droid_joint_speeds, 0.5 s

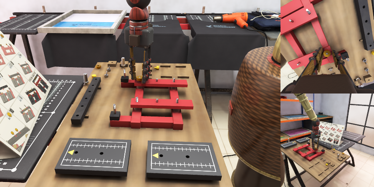R joints 4 15 39 96 0 30 -83, 539 -38 92, 0 0 -100, 98 -20 0, 36. Torso joints 261. Camera 370 729 461, 18 -85 -50, -98 -21 -1

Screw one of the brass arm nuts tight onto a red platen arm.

[0.00, 0.00, 0.00, -0.01, 0.01, 0.00, -2.25, 0.88, 0.000]
